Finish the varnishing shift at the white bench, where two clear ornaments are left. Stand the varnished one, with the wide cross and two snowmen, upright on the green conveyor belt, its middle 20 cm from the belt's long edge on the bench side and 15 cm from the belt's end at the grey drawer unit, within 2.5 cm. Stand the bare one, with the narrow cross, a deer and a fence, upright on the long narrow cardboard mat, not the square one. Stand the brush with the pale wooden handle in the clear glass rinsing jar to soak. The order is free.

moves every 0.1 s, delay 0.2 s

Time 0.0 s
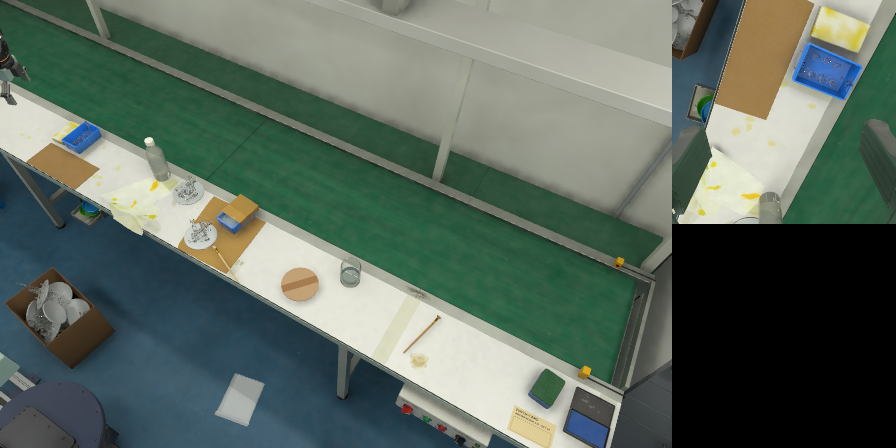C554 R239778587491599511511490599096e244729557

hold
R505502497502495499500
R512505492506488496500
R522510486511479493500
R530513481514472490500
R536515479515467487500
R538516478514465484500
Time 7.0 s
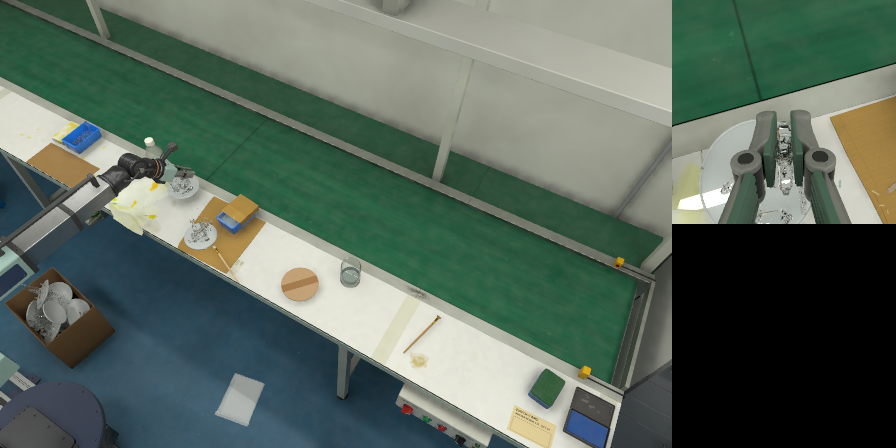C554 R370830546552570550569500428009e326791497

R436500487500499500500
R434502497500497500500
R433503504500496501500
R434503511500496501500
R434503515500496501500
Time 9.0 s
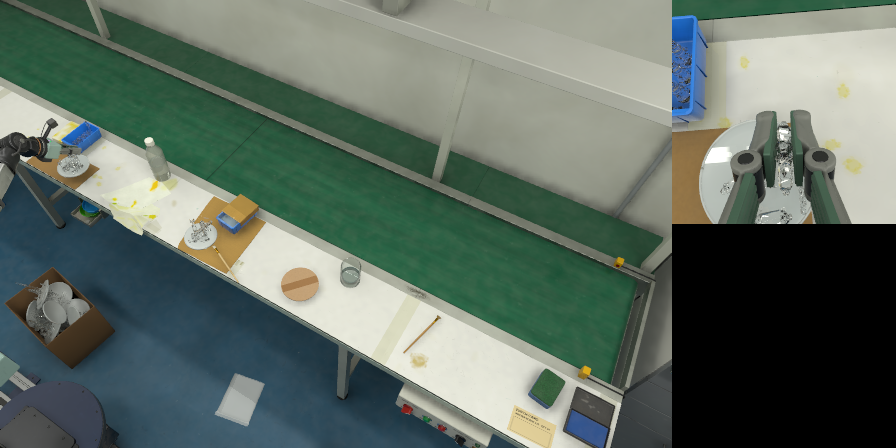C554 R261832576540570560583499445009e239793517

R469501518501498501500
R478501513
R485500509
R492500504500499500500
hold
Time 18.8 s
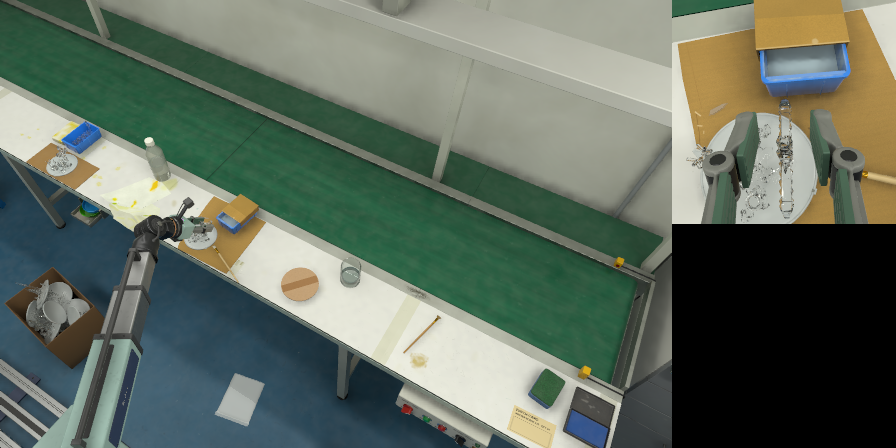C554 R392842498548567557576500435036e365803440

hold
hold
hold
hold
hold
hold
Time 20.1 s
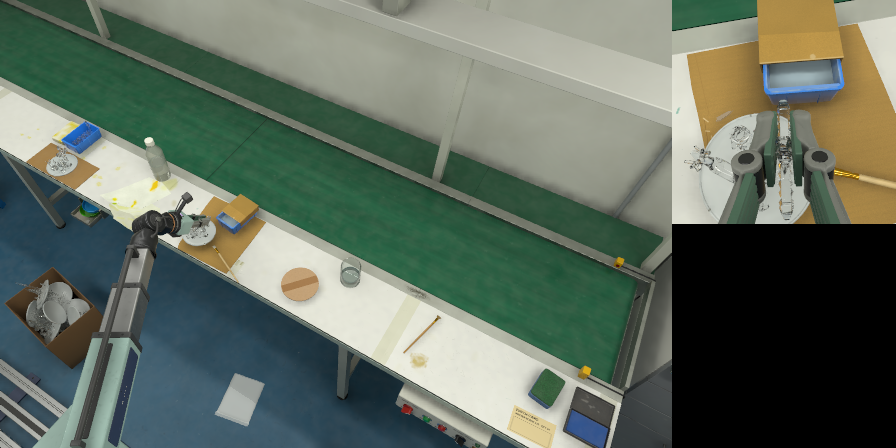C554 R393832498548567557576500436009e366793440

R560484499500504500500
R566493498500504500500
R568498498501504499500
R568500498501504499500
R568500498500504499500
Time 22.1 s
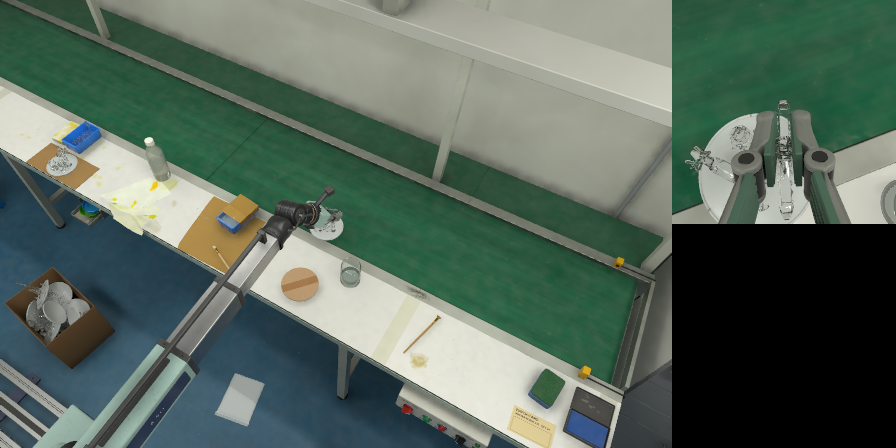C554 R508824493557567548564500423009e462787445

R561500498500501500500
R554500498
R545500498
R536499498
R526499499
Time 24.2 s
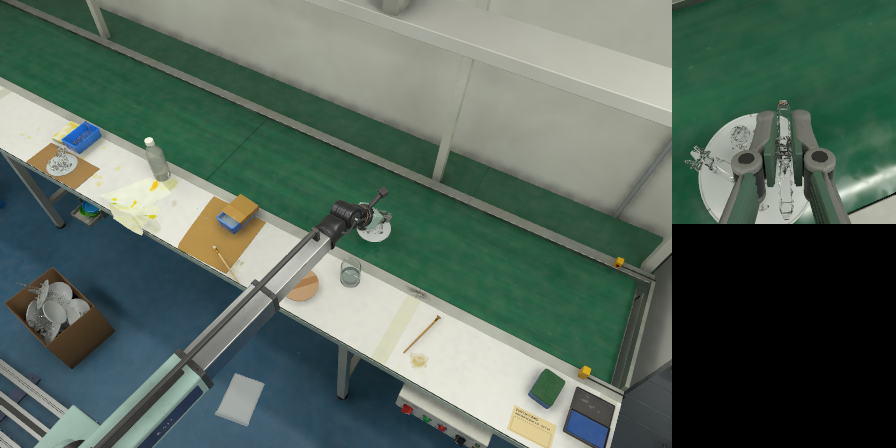C554 R543824491558567547563500422009e494787445

B501466500
B500459500
B500453500
B501448500
B501444499
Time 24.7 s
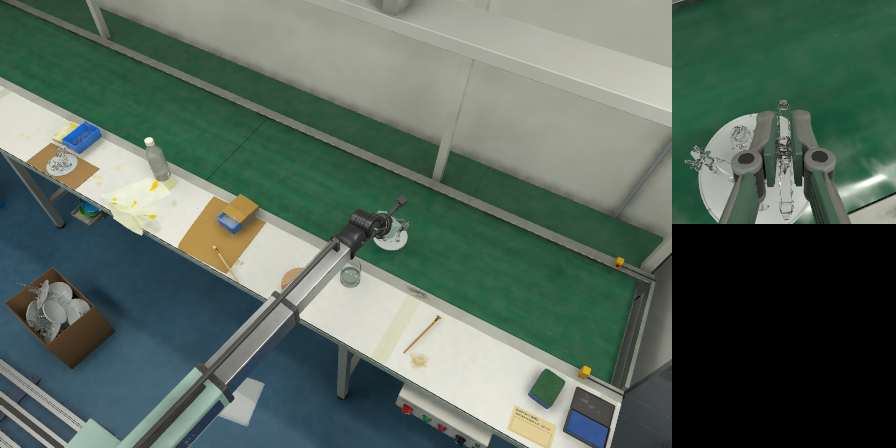C554 R560824481558567547563500422009e511787435

B501439499
B501435500
B501432500
B501429500
B502427500
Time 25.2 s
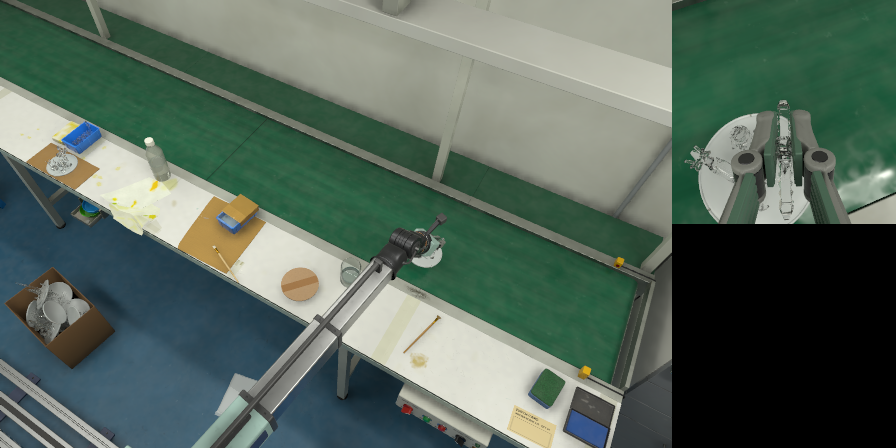C554 R588824464558567547563500422009e539787418

B502426500
B501426499
B501426499
B501427500
B501428500
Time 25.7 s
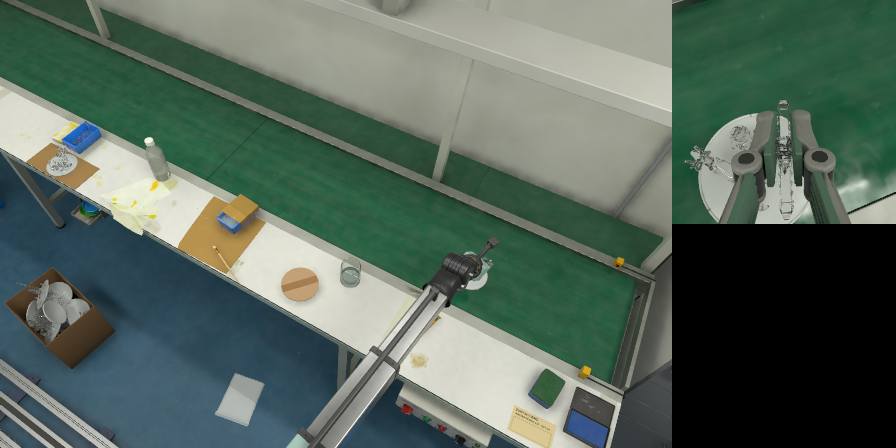C554 R622824443558567547563500422009e573787397

B502430500
B502433500
B501437500
B501442500
B501446500
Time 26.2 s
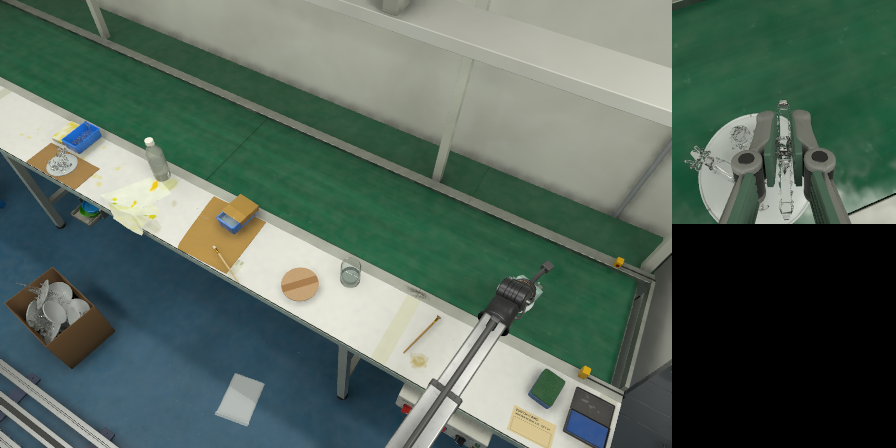C554 R653824424558567547563500422009e604787378

B501451500
B501457499
B500463499
B500470500
B501477500
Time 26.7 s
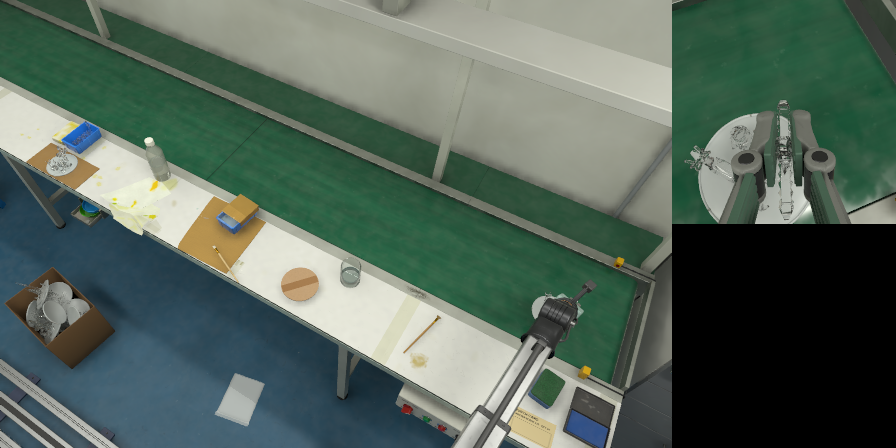C554 R675824411558567547563500422009e626787365

B501484500
B500490500
hold
hold
hold
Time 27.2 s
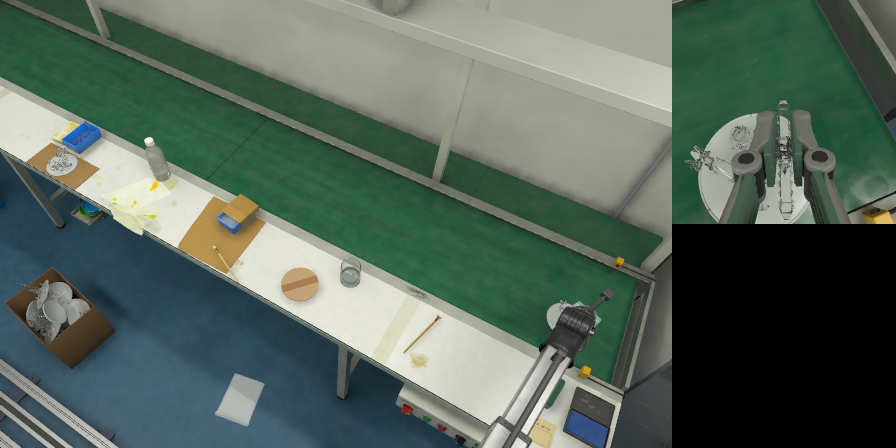C554 R682824407558567547563500422009e632787361

hold
hold
R507502504
R515505509
R527509517
R535512522
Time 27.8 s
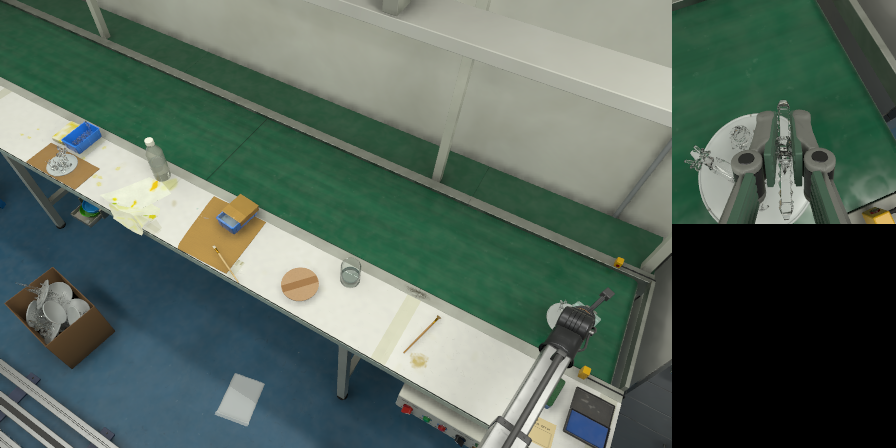C554 R682824407558567547563500422009e634787362

R542514526
R545515528
R544515527
R539516525
R529520518
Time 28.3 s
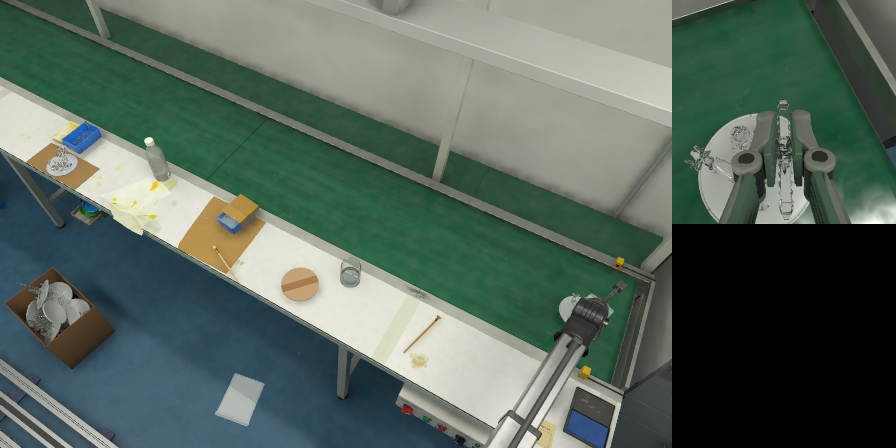C554 R699830418558567546563500422009e651792374

R519523512500501500500
R510523505
R504519502
R501516500
R499513500
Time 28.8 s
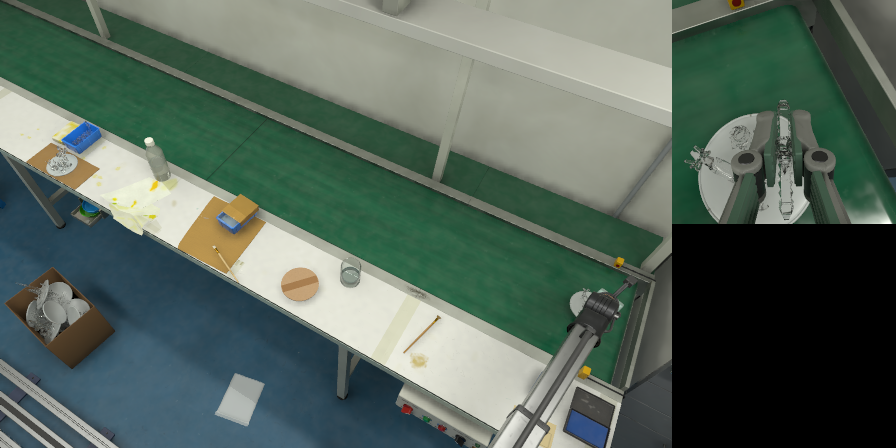C554 R710839424558567546562500422009e660801379

R499508500
hold
R500500500
hold
hold
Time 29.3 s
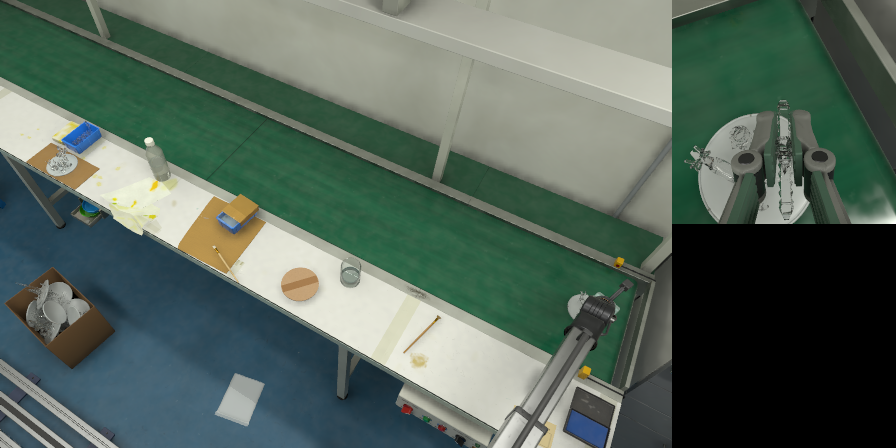C554 R709843424558567546562500422009e659804379

R500500500500500500527
hold
hold
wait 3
R498494498500500500540
R494484495500500500540
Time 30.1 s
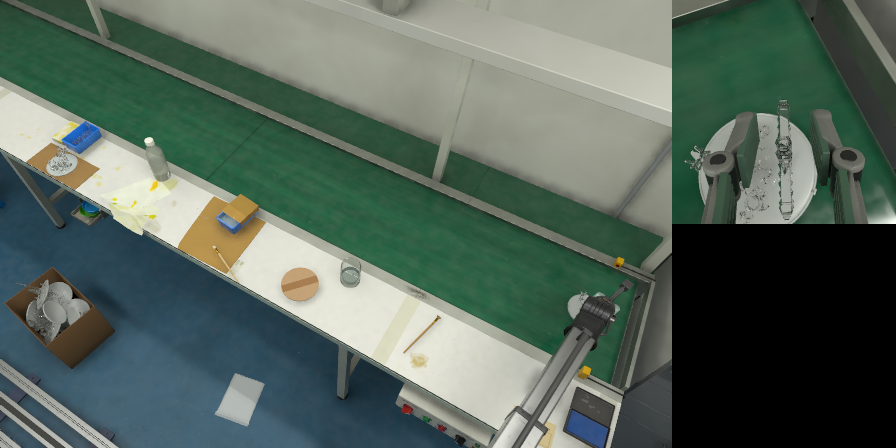C554 R709843424558567546562500422036e659804379

R491474493500500500540
R489469491500500500540
R490473492500500500540
R492477494500500500540
R495485496500500500540
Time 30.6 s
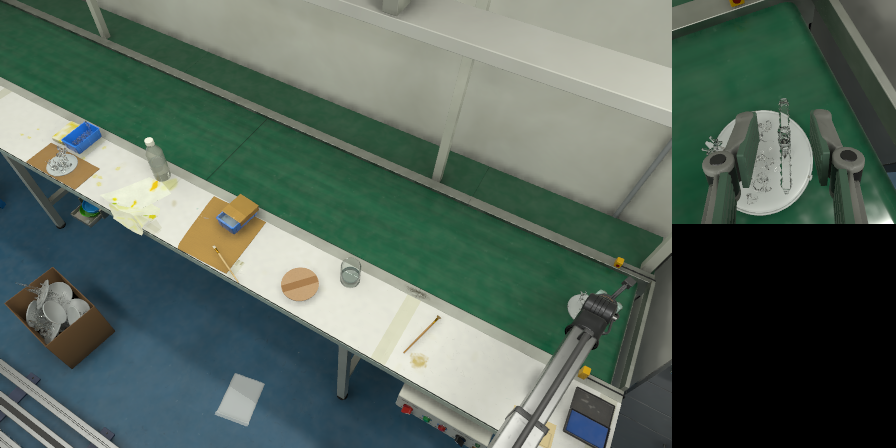C554 R706833421558567546562500422036e656795376

R497493498500500500540
R499498499500500500533
hold
hold
hold
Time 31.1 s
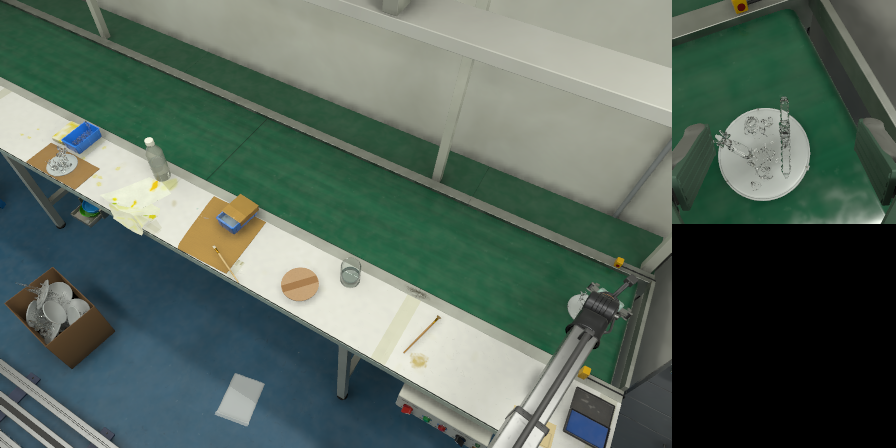C554 R705830420558567546562500422096e655792375

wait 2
R489500501504503503500
R477501502508506507500
R460501504514511512500
R448502505518515515500
R438502506521518519500
R433502506523519521500
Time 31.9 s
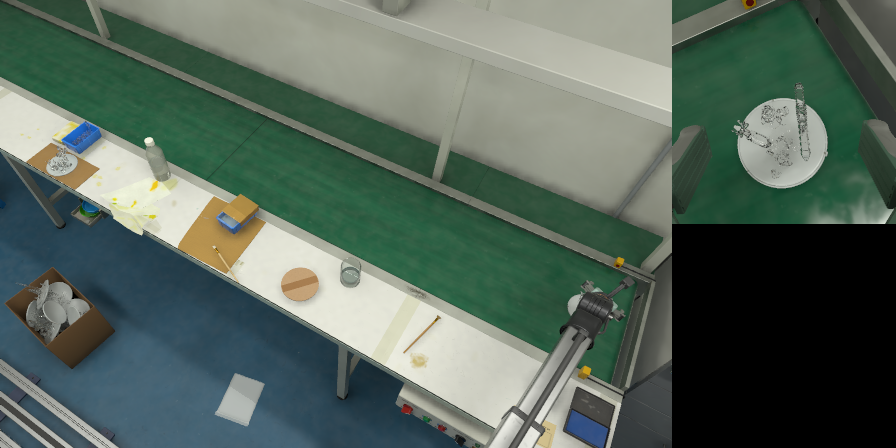C554 R696830421556567549554514417096e645792374

R431502506523520523500
R431503506522520524500
R430502507521520524500
R430502507521519525500
R430502506520519525500
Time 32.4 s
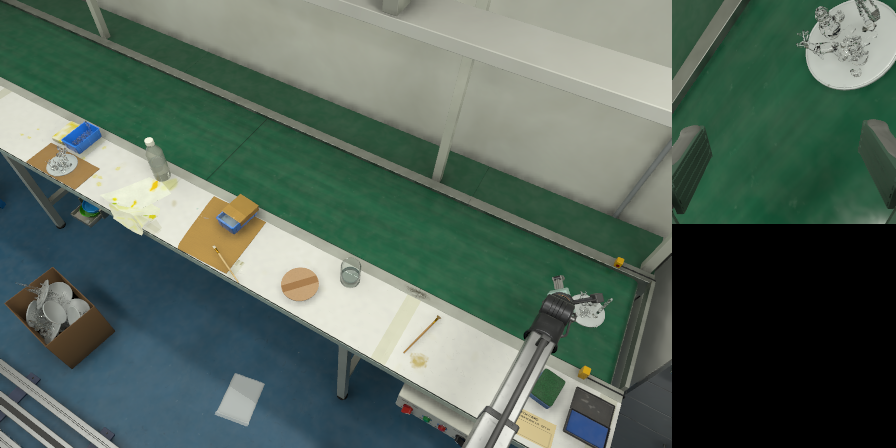C554 R666831424550566555517555418096e621793372

R431503506520519526500
R431503507519519527500
R430502508518518527500
R430502508517518528500
R430502508516518528500
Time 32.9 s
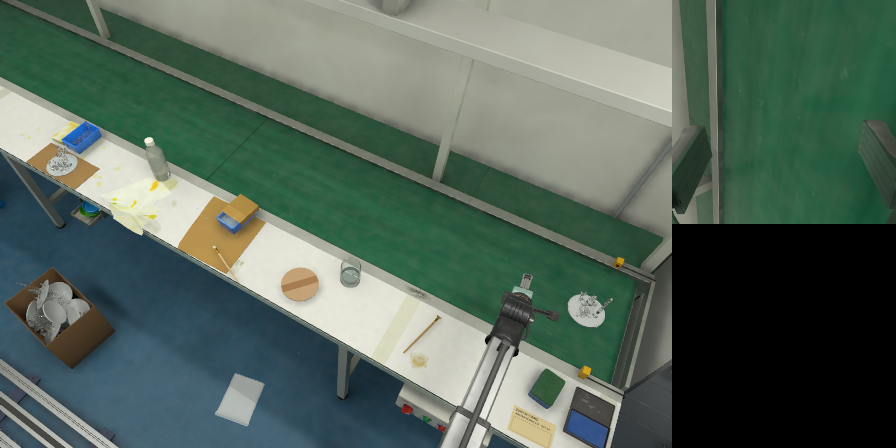C554 R635832427542566562470575441096e597794370

R431503508515518529500
R431502508514517529500
R431502508513517530500
R430502509513517530500
R430502509512517531500
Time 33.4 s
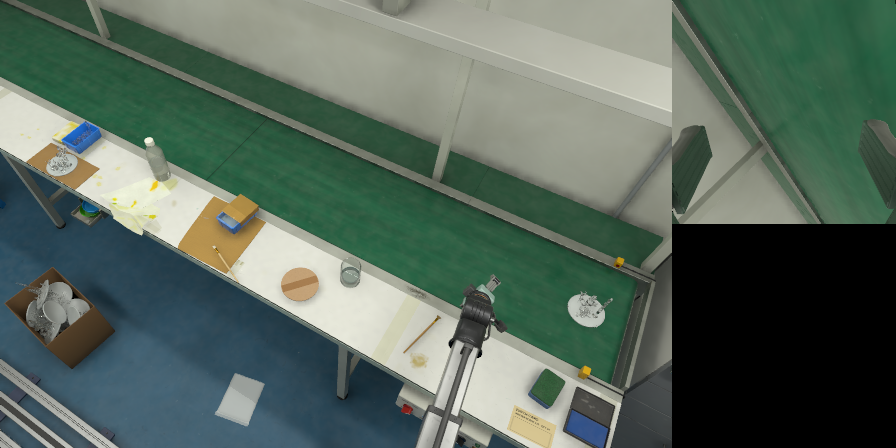C554 R605833431531566568427563472096e575795369

R431502509510517531500
R431502509509517532500
R430502510508517532500
R430502510507517532500
R431502510506517532500
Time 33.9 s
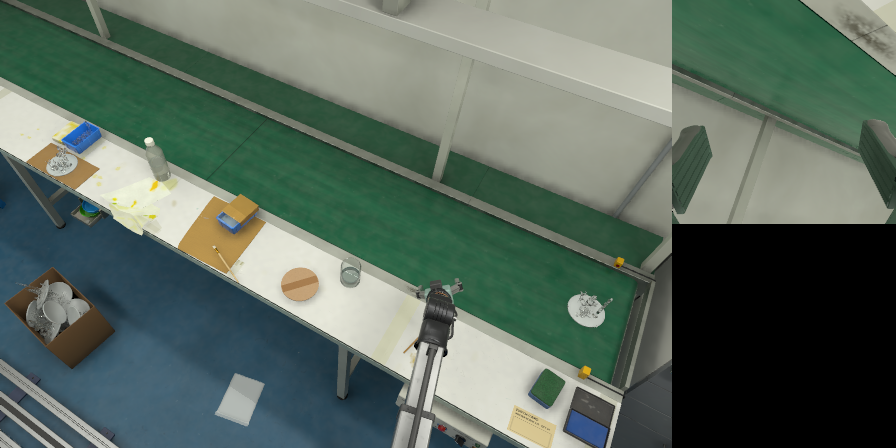C554 R574834435519566573403524503096e554796370

R431502510505517532500
R431502510504517533500
R430502511503516533500
R431502511502516533500
R431503511500516533500
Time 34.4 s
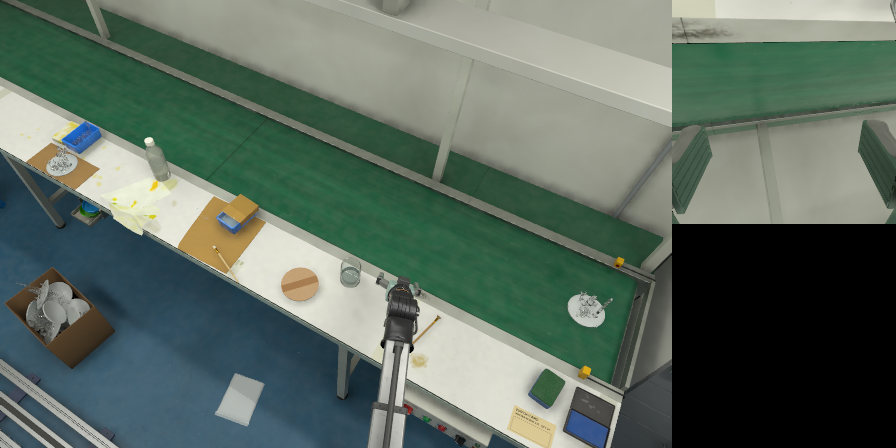C554 R543835440506566575408475529096e533797373

R431503511499517533500
R430503512498517533500
R430502512497517533500
R431502512496517533500
R432502512495517532500
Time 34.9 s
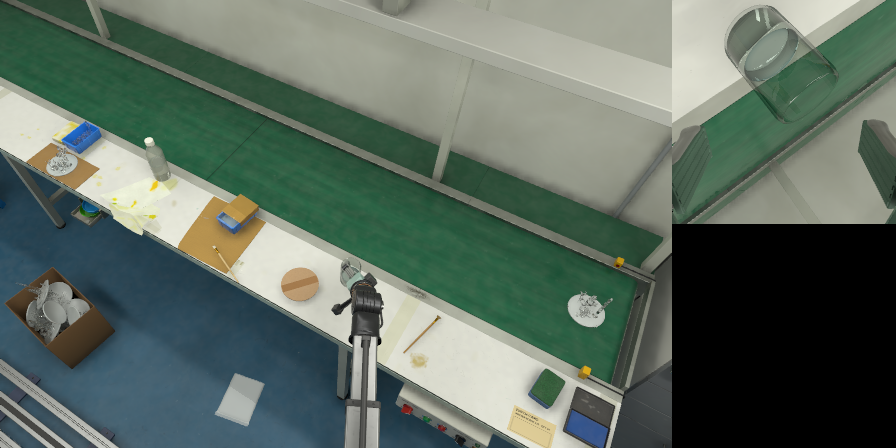C554 R512836445493565575441436550096e513798378

R431502513493517532500
R431502513492516532500
R431502513491517532500
R432502513491517532500
R431502513490517531500
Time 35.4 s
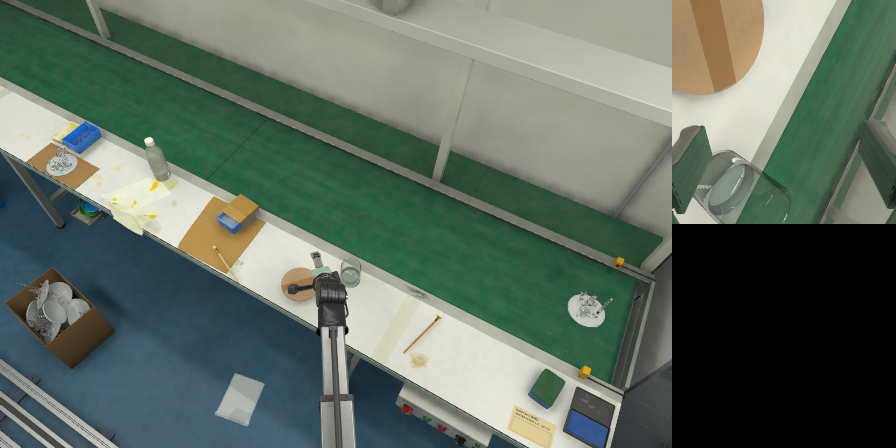C554 R482836451480565573491425565096e493799385

R431502513489517531500
R431502513487518530500
R432503514486518530500
R432502514485518530500
R433502513485518529500
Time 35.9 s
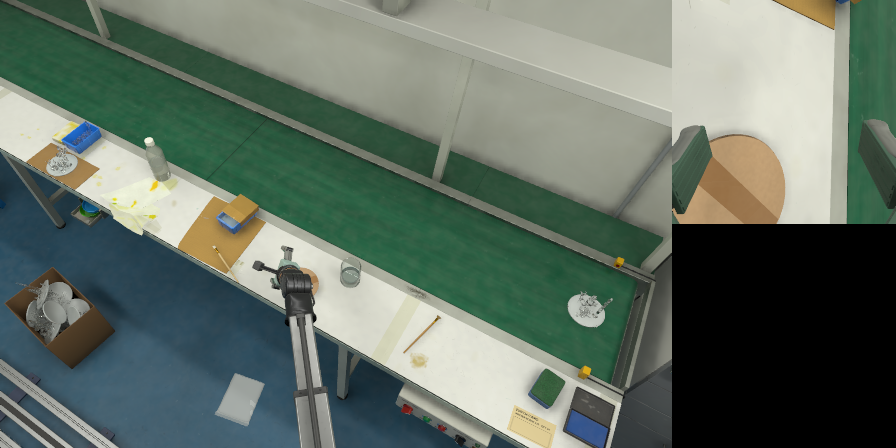C554 R452837457469565569542444572096e472800394

R438502512486517526500
R444502511487515523500
R455501509489512519500
R463501507490510516500
R473500505493507511500
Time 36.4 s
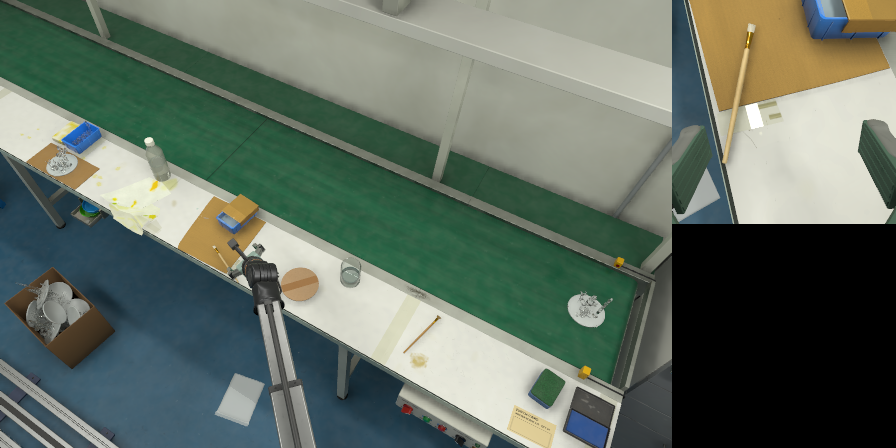C554 R424838463460565565575483564096e453801402

R481501504495505508500
R491500502
R497500501
hold
hold
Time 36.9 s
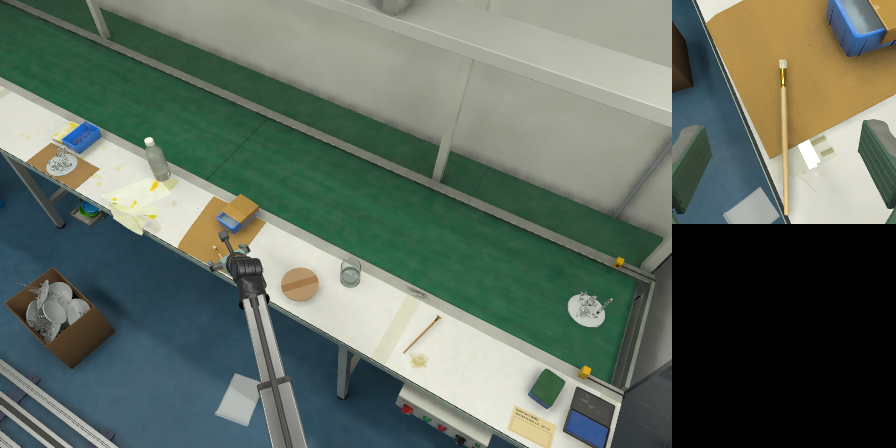C554 R415839464456564563582500557096e447801405

R501509499500500500460
R502519498500500500460
R503529497500500500460
R503531497
R503529497500500500460
R502525498500500500464
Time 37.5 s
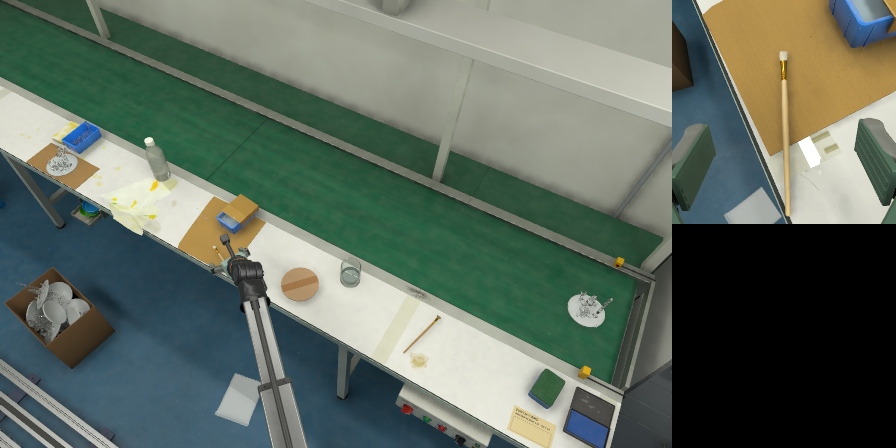C554 R415845464456564563582500557073e448808404

R501521498
R501519499
R500516500
R500512500
R500508500
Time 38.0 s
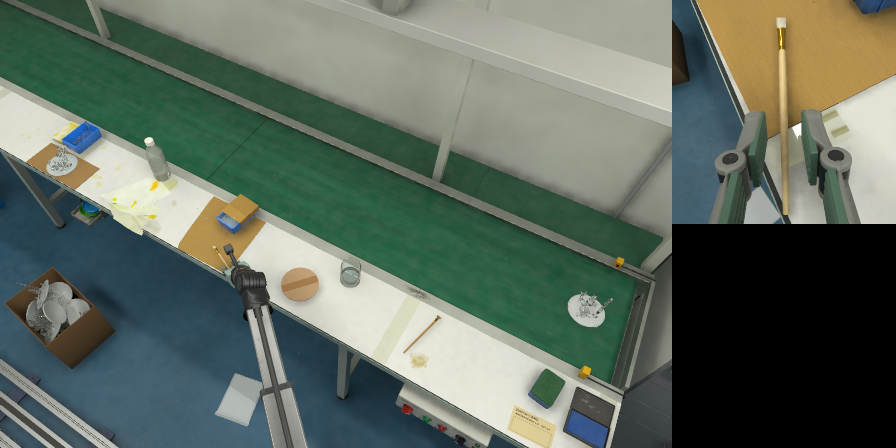C554 R416856463456564563582500557025e448817404

hold
hold
R500500500500500500476
hold
hold
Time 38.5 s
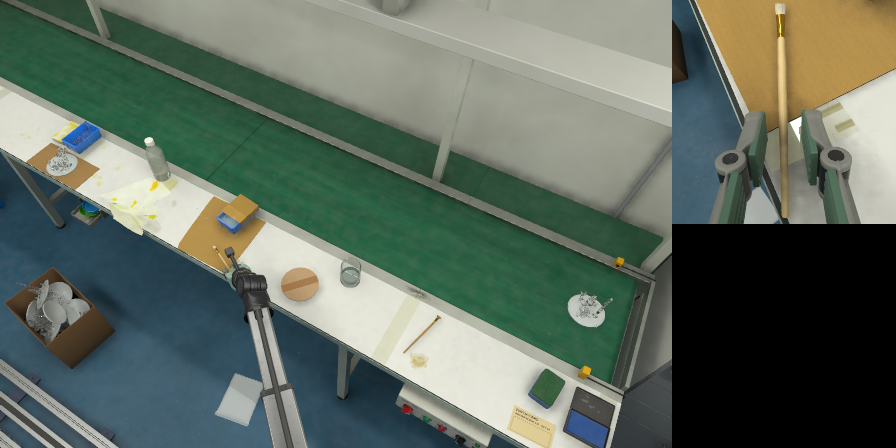C554 R416858463456564563582500557025e448819404

hold
hold
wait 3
R500490500
R502479500
R509464498
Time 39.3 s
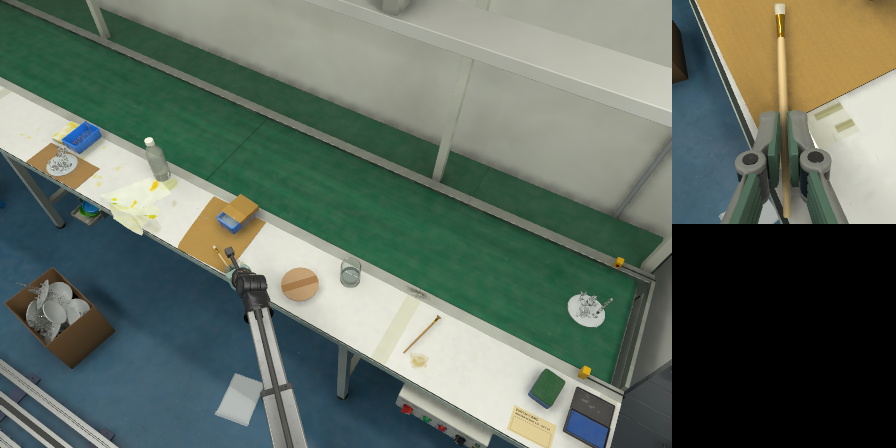C554 R416858463456564563582500557005e448818404

R518456497501499498500
R533457495506495490500
R546465493512490480500
R555472492516486472500
R558475491517484469500
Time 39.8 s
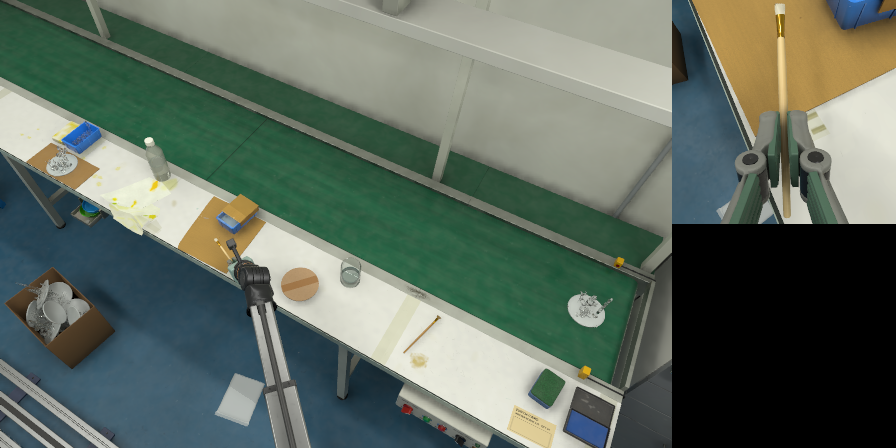C554 R423843462458565564580492560005e455803401

R559476491516483467500
R559477491514483466500
R560477491513484465500
R559476491511484465500
R560476491510484464500
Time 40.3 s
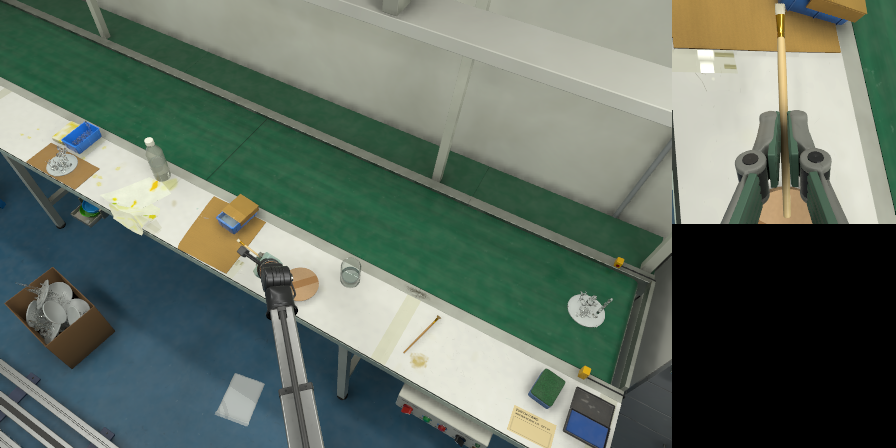C554 R449832458473565571547445569005e471793392

R560476492508484464500
R560476491506484463500
R559477491504484463500
R560476491502484463500
R560476491500483463500
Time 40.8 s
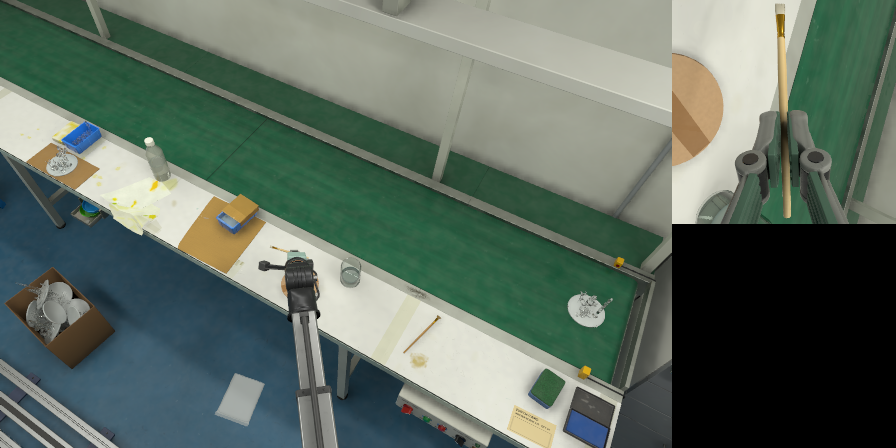C554 R475821454491566575493425566005e485784386

R560476491499483463500
R559477491497484464500
R556478491496485466500
R551481491495487470500
R544485493496491479500
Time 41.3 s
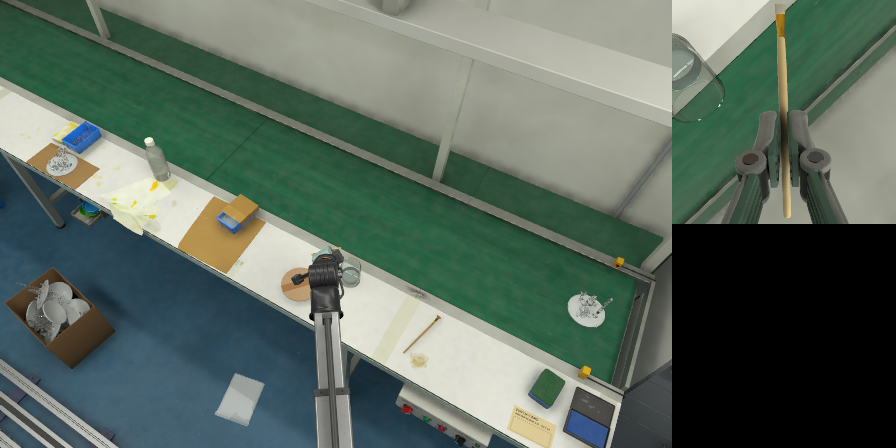C554 R502811449509567574439445557005e499774382

R537491494497495488500
R526500496499498495500
R515505498
R506506499
hold
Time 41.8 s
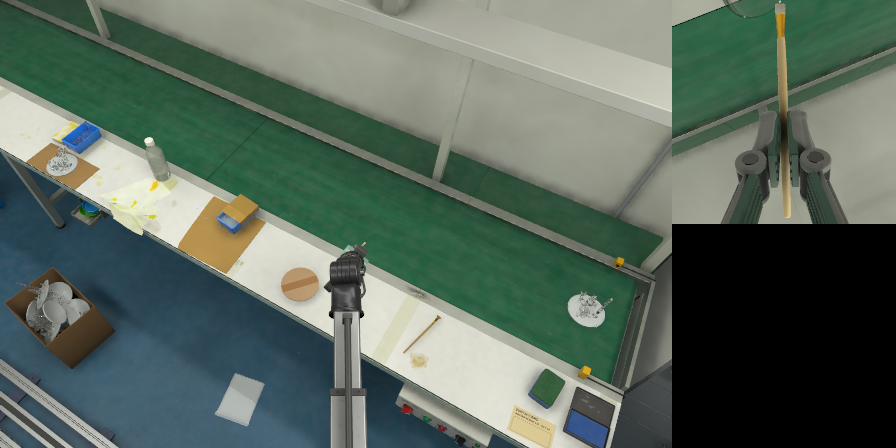C554 R519806446518567572422465552005e509772380

hold
hold
hold
R499510500
R499521500
R498533502
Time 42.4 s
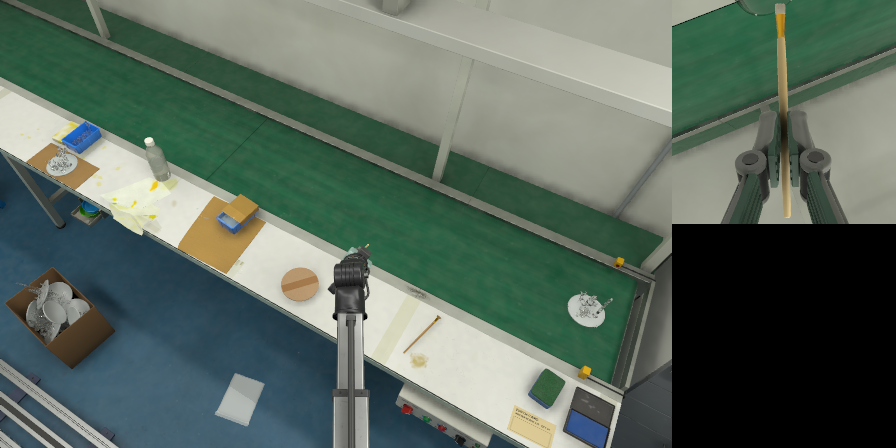C554 R520807446518567572422465552005e509773380

R497538503
R497539503
R497537503
R498530502
R498524501
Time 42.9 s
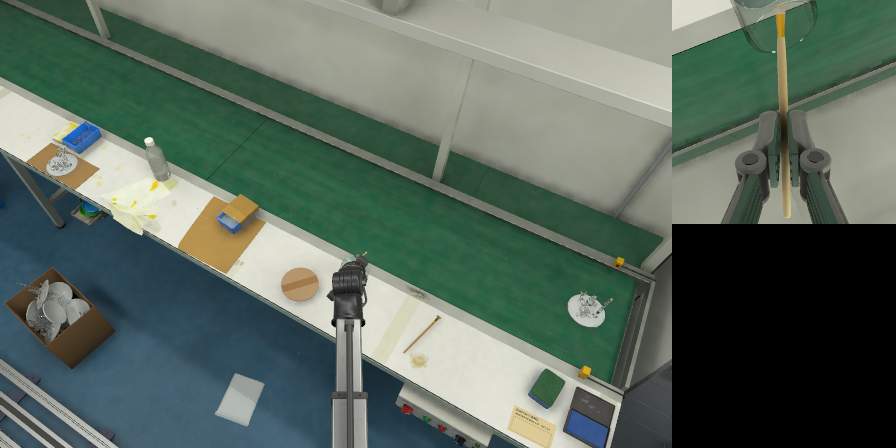C554 R519822447518567572422465552005e508787381

R499519500
R499515500
R500510500
hold
hold
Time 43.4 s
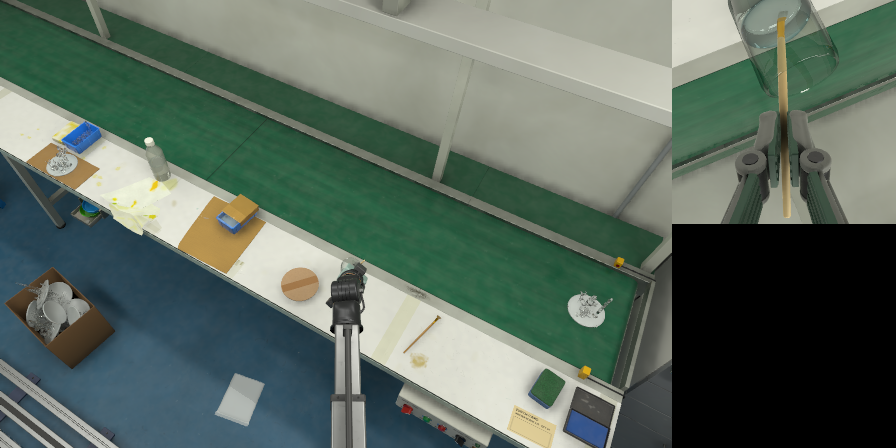C554 R518832448518567572422465552005e508794381

hold
R500500500500500500524
hold
hold
hold
hold
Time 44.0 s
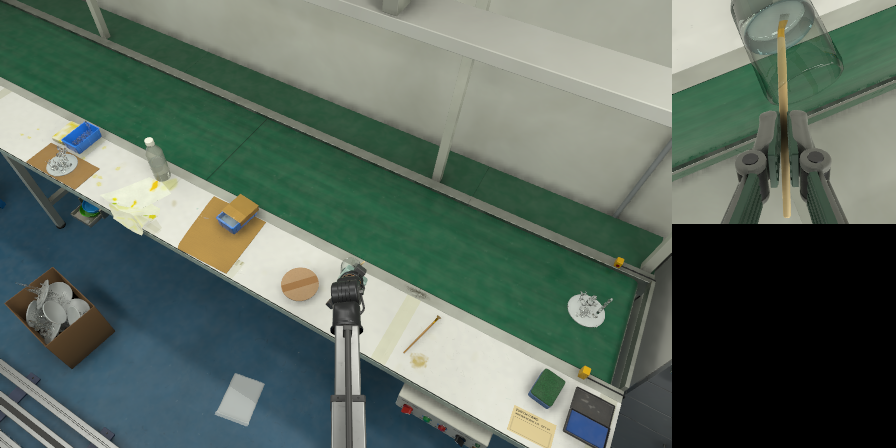C554 R518832448518567572422465552017e508794381

hold
R499499499500500500540
R498492493500500500540
R496483486500500500540
R495473478500500500531
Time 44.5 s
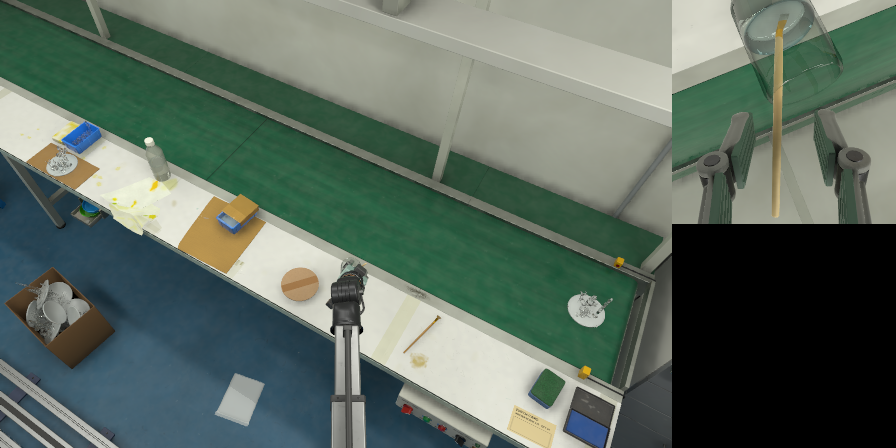C554 R518832447518567572422465552065e508794381

R494468473
R493466472
R493468473
R494472477
R496477481
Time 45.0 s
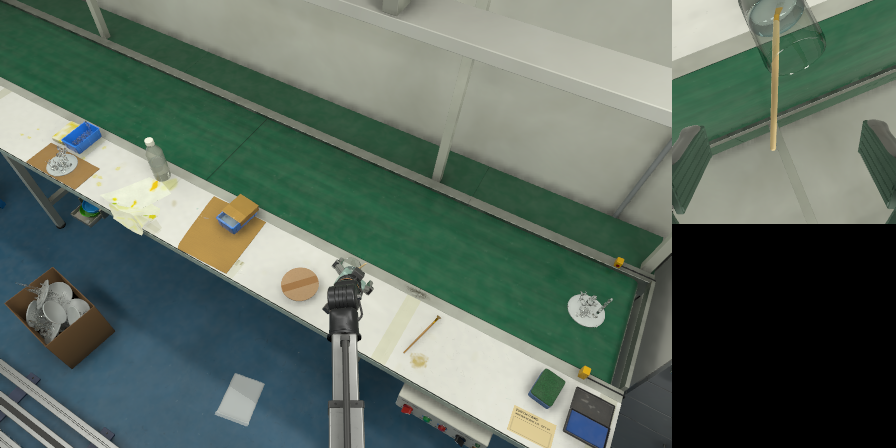C554 R515819436518567572422465552096e505782370

R497482485
R498487489
R498493494
hold
R500499500
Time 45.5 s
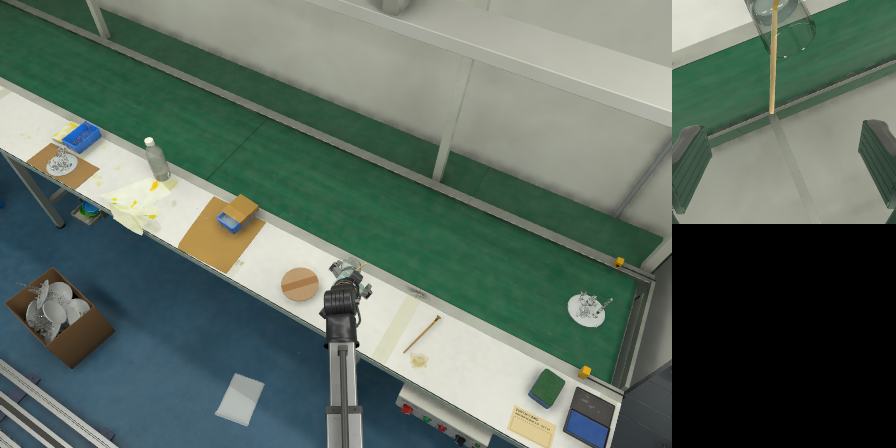C554 R514811430518567572422465552096e504776364

hold
hold
hold
hold
hold
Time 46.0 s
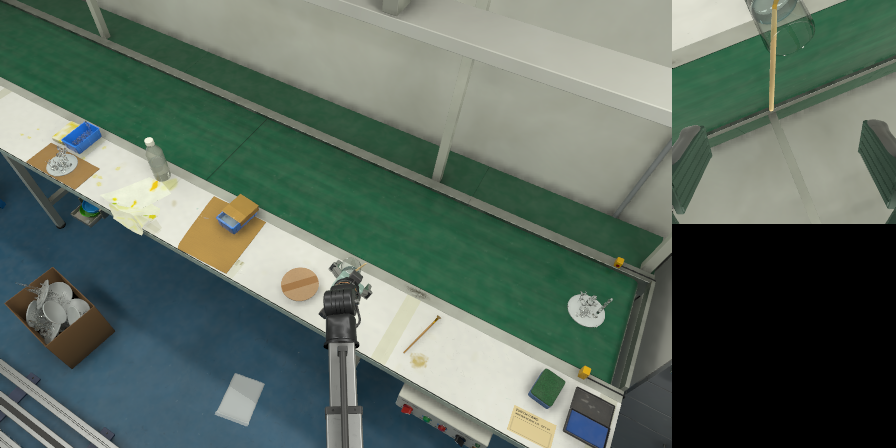C554 R514811430518567572422465552096e504776364

hold
hold
hold
hold
hold
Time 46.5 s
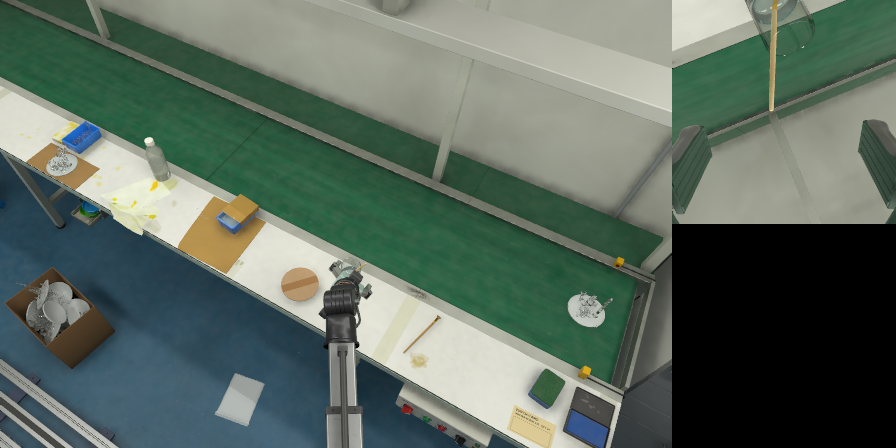C554 R514811430518567572422465552096e504776364

done
